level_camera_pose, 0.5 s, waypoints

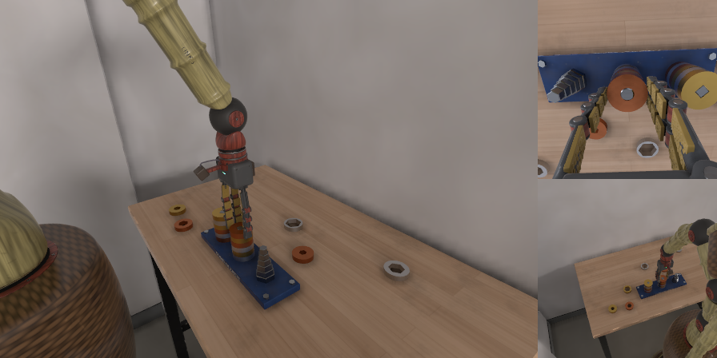R -98 422 672, 0 100 0, -56 0 83, 56. Base. Camera 533, -2 41 91, 100 6 0
R476606418500600500444500583056 B500500500

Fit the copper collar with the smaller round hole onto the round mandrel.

R475606418499600500444500583067
